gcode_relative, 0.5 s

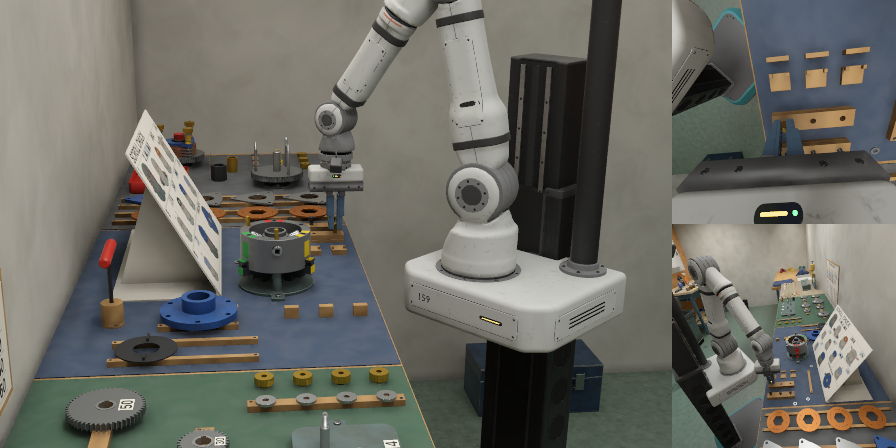R 151 -305 40, 1 0 -100, 77 -64 0, 6. Base. Camera 1477 1013 611, -68 -67 -29, -71 71 1

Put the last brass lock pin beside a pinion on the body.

G91 G1 X21.7 Y12.0 Z39.0 A-0.1 B0.1 C5.7 S0.3
